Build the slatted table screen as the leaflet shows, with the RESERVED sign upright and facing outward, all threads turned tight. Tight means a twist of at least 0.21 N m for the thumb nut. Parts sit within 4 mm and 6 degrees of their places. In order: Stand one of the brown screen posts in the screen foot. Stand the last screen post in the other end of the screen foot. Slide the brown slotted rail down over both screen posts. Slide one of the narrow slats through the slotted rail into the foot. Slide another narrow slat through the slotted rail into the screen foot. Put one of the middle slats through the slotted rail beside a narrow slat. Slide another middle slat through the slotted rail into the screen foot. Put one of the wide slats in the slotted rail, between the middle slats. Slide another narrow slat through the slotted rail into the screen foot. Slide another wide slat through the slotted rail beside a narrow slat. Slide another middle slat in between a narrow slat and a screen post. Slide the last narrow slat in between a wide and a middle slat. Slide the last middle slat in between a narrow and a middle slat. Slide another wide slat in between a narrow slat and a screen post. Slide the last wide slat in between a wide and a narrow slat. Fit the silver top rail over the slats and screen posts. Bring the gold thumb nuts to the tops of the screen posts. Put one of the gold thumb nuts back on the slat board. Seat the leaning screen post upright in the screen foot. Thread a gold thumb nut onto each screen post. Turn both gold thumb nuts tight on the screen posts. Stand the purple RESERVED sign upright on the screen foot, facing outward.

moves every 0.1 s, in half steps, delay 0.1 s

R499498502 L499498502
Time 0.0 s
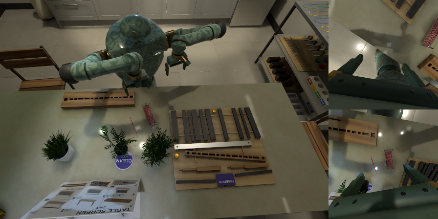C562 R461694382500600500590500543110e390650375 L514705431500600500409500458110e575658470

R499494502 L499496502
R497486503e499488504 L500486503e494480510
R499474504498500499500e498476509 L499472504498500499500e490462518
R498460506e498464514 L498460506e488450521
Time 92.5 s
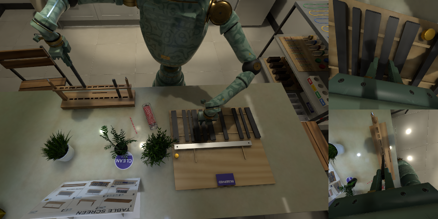C562 R374668404499600500492500600009e373621476 L560746358500600500600500506029e610663403

R500510500
hold
hold
R502500501
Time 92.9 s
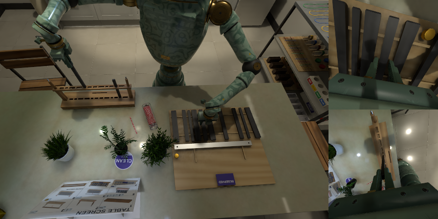C562 R374670404499600500492500600009e373622476 L560746358500600500600500506029e610663403

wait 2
R500508500 L502502501501498498500
R500520500 L502506501
R500540500e500508500 L500512500
R500556500 L500516500
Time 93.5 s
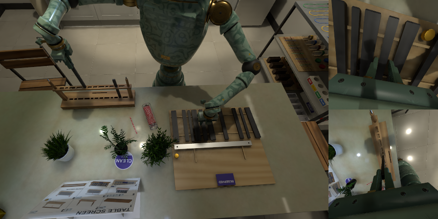C562 R374672404499600500492500600009e373623476 L560747358500600501600500507029e610664403

R499566502 L500518503
R499570502 L500516503
R499568502 L500510500
R500564500 L500506500498500499471
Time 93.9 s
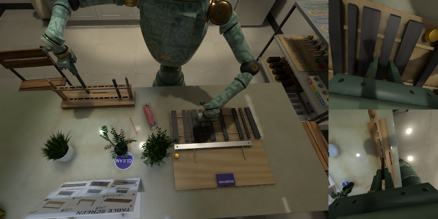C562 R374686404499600500492500600009e373627476 L560751358500600501600500507029e609665403

R500552500
R502540501
R500530503
R499524502
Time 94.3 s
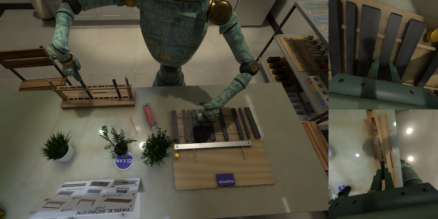C562 R374698404500600500492500600009e373631476 L560751358501600500600499507023e608666403

R500514500
R500508500
hold
hold
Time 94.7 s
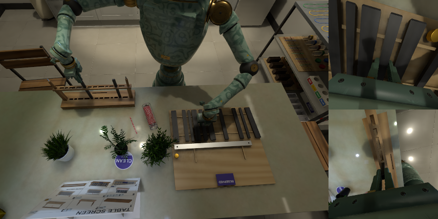C562 R373702404499600500492500600009e373633475 L560751358501600500600499507023e608666403

R502498501499502502500
hold
R502498501500500500500
hold
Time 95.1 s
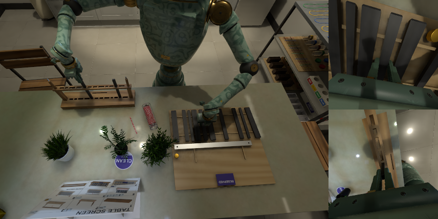C562 R374702404499600500493500600009e373633476 L560751358501600500600499507023e608666403

R500500500 L500498500
R500504500 L500488500
R499508502 L500474500
R499516502 L494452500500496503500
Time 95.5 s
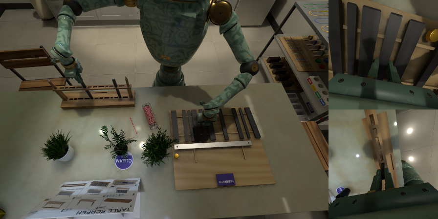C562 R374702404499600500492500600009e373633475 L560750358501600500600499507023e608666403

R500520500500500500519 L483436501502492507500
R502518501 L452434507506478515500
R502510501 L420438514511460525500
R500500500 L392440519517448533500
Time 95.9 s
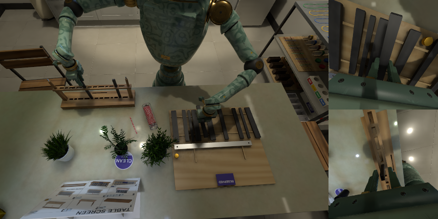C562 R374706404499600500492500600028e374635475 L553737359493600502598507519023e611661402

R500488500 L377442519521442537500
R502464501 L372444518527440536500
R506440500500498500500 L371444519530440536500
R526432494500488494500 L371442519536442535500
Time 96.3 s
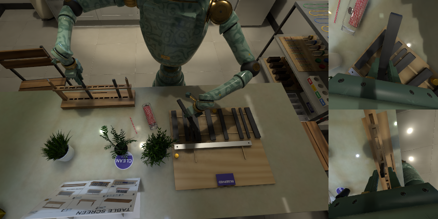C562 R374701404499600500492500600028e374634475 L528725363465593510577522560023e607662399

R554436486498478487508 L373442521538444535500
R589452473493466481500e502486486 L374442519543448533500
R613468465488454474500e505496475 L381444517545452530500
R629478462485448471500e509506468 L402452514539462525500
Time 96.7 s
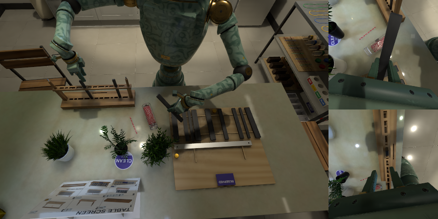C562 R388689400510599497473506596036e373630474 L501712367439578517542513590023e598667396

R632478462482448472500 L430464512527474518500
R636478460476448472500 L461480506515486510500
R636478460474448472500 L487492502506494505500
R636476460472450474500
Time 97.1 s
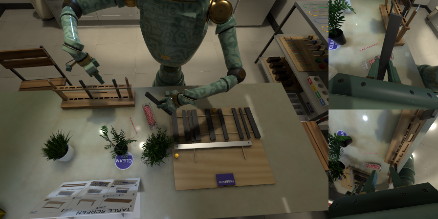C562 R415685391532594491443527577036e376632467 L488706369429567519526500597023e591670395

R633476461469452474500 L502500501
R633476461467452474500 L500500500
R633476461464454475500e534536450
R627482461466462479500e538536449
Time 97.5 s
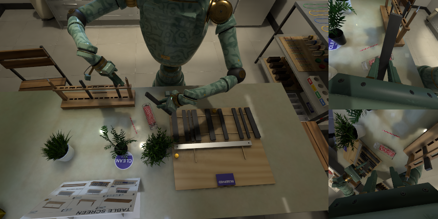C562 R443680383553584486428553545036e381639457 L488706369428567519525500597023e591670395

R619488465470470483500e543536450
R594500472479482488500
R565510482490492494500
R535510490
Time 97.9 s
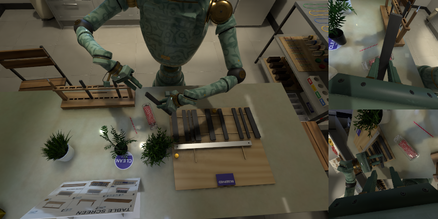C562 R465679376564575483428566520036e389645446 L488706369428567519526500597023e591670395

R514504496
hold
hold
hold
R506510500498500499500
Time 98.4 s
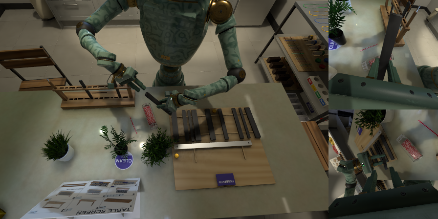C562 R469680375565575483428567519036e392647444 L488706369428567519526500597023e591670395

R514520496497500497500
R523536491498500496500
R529546488498498496500
R525540489498498496500
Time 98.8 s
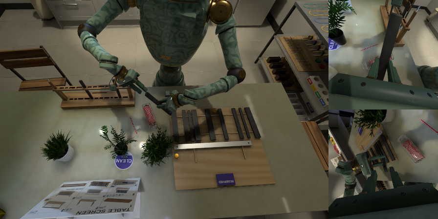C562 R471684374566573482429568519036e394650443 L488706369428567519526500597023e591670395

R518526494497500497464
R508512499
hold
hold
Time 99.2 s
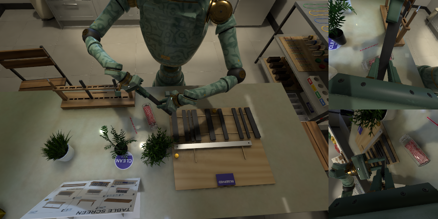C562 R475690373568572482431570517009e397655442 L488706369428567519526500597023e591670395

L499498502500500500514
hold
hold
R500498500
